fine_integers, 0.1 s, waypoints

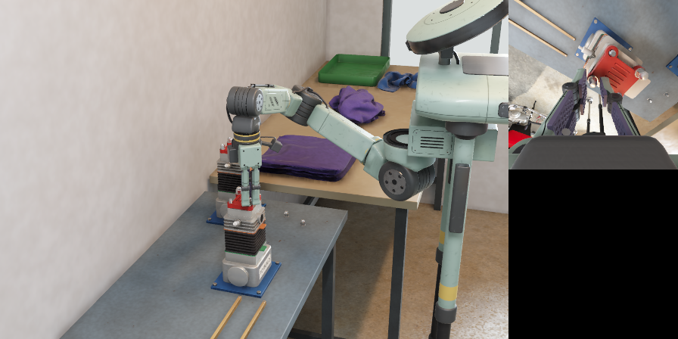R 600 190 259, 0 0 -100, 46 -89 0, 20. Base. Camera 188 1638 992, 24 -88 -40, -97 -25 -3
59976,19006,25884,-30527,-7370,49,2005,0,0,0

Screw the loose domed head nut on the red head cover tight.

59966,19044,25847,-29148,-11695,61,1943,-2,-14,-10
